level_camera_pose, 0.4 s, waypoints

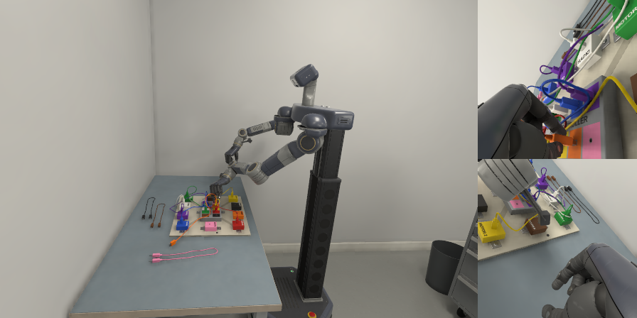R -13 521 1665, 9 99 -11, -75 0 -66, 11, tips 15 28 124, 15 65 126, 6 44 74, -10 41 66, -22 39 59. L -97 623 1324, 2 85 -52, 83 28 49, 0, tips 6 -38 123, 17 -54 126, 6 -45 63, -10 -43 56, -22 -41 50. Base. Camera 1485, 1 27 96, 100 -5 0
R497630666509599489425500434011t500500500i500500500m500500500r500500500l500500500 L476656581502585448583528549000t500500500i500500500m500500500r500500500l500500500 B500500500

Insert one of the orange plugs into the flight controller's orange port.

Rl501501499 L477658581503585447582528550000t513467485i507536480
